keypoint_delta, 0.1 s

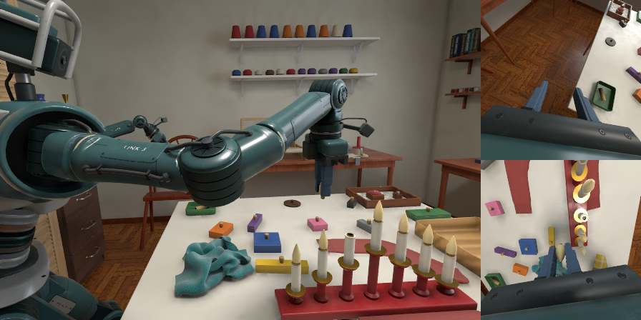R 184 183 546, 3 100 9, 15 9 -98, 17. L -343 194 1256, 66 71 24, 32 2 -95, 50. Base. Camera 1206, -1 20 98, 100 3 0

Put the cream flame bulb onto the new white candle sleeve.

R533506470497504481495499490 L500500500 B500500500
